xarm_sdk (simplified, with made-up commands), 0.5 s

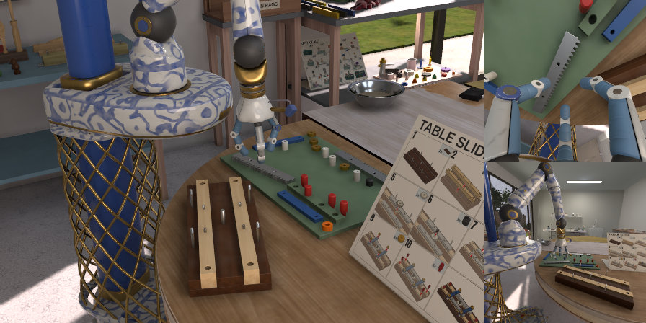R 357 -39 839, 3 6 -100, -44 -90 -6, 54, tips 0 -35 146, 30 17 147, -30 17 147. Base. Camera 937 -1207 1426, -43 80 -42, 89 45 -4
arm.set_servo_cartesian([357.2, -38.5, 839.0, -176.4, 0.0, -26.2])
arm.set_gripper_position(322)
arm.move_thumb(0.0, -35.0, 146.4)
arm.move_index(30.2, 17.2, 146.7)
arm.move_middle(-30.2, 17.4, 146.8)
base.move(0.0, 0.0, 0.0)

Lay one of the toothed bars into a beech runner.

arm.set_servo_cartesian([343.5, -13.3, 817.8, -176.3, 0.1, -23.1])
arm.move_thumb(0.0, -34.5, 146.5)
arm.move_index(30.5, 17.4, 146.8)
arm.move_middle(-30.4, 17.6, 146.9)
